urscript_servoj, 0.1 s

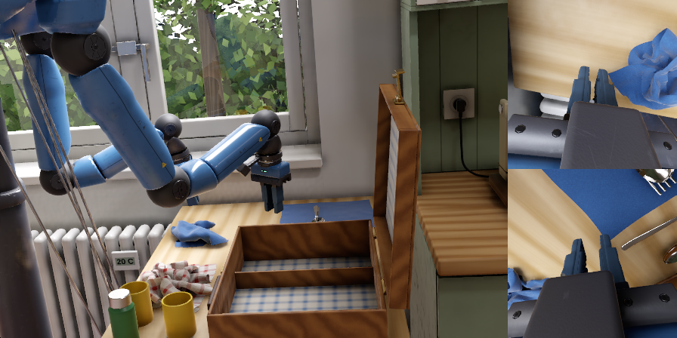R joints -16 19 90 2 -107 -8, 532 -75 76, 3 4 -100, 42 -91 -3, 20. L joints -10 -10 123 0 -102 -23, 396 161 64, 18 -3 -98, -54 -84 -7, 10. Torso joints 715. Base. Camera -185 -1514 659, 41 87 -28, 89 -45 -10
servoj([-0.2858, 0.3311, 1.5784, 0.0350, -1.8683, -0.1326]) # right
rq_move(200) # right
servoj([-0.1729, -0.1805, 2.1452, -0.0008, -1.7763, -0.4011]) # left
rq_move(228) # left
set_torso([0.715])
set_base([0.000, 0.000, 0.0000])

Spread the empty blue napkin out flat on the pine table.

servoj([-0.2863, 0.2978, 1.6269, 0.0375, -1.8857, -0.0259]) # right
